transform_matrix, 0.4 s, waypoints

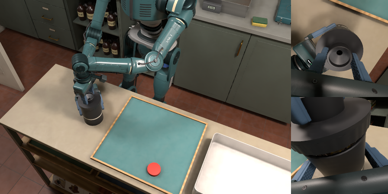R 565 55 917, 54 76 -35, 81 -58 -1, 95. L 566 56 1015, 0 0 -100, 96 26 -1, 50. Base. Camera 1044 696 1932, -53 -36 -77, -57 82 1
right matrix: 0.208 0.813 0.544 0.565 0.277 -0.583 0.764 0.055 0.938 -0.008 -0.347 0.917; gripper: 0.095
left matrix: -0.263 0.965 -0.005 0.566 0.965 0.263 -0.004 0.056 -0.003 -0.006 -1.000 1.015; gripper: 0.050
base: 0.000 0.000 0.000

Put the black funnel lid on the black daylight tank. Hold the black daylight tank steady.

right matrix: 0.209 0.812 0.545 0.565 0.278 -0.583 0.763 0.055 0.938 -0.009 -0.347 0.917; gripper: 0.084
left matrix: -0.273 0.962 -0.001 0.564 0.962 0.273 -0.008 0.054 -0.007 -0.003 -1.000 1.014; gripper: 0.039
